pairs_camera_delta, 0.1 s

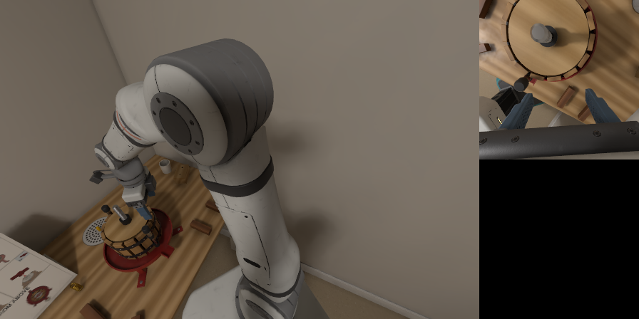R -292 144 588, 0 73 68, -22 -66 71, 78. Base. Camera 765, 0 -73 -68

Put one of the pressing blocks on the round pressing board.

position x=+35 y=+31 z=+45 rotation rx=+0.0 ry=-10.9 rz=-10.1 grip=+10 | base forward=+0 left=+0 turn_left=+0.0
